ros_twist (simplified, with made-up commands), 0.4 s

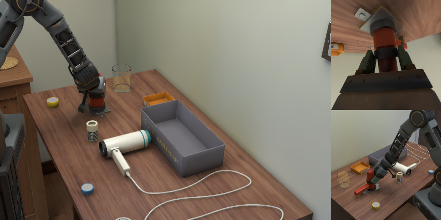R 334 -345 85, 65 -11 -75, 18 98 1, 56. Base. Camera -1197 -422 919, 85 -11 -51, -11 -99 3

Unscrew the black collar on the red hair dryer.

twist: {linear: {x: 0.004, y: -0.009, z: 0.002}, angular: {x: -0.01, y: -0.02, z: 0.73}}
gripper: {position: 0.052}
cmd_vel: {linear: {x: 0.000, y: 0.000}, angular: {z: -0.002}}
